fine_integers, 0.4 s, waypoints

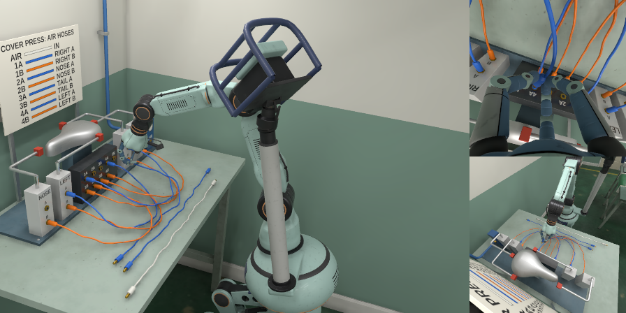R 537 14 147, 35 -9 -93, 22 98 -2, 6, tips 0 -24 145, 2 0 144, -7 1 147. Base. Camera -205 1296 919, 23 -87 -44, -95 -30 10
53669,1363,14655,3011,27615,-813,598,0,-2381,14479,178,36,14409,-732,55,14704,0,0,0

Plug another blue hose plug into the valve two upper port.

57295,8230,11848,-42,27767,46,2572,0,-91,13290,-2618,-1472,11808,2768,-1550,11602,23,2,4
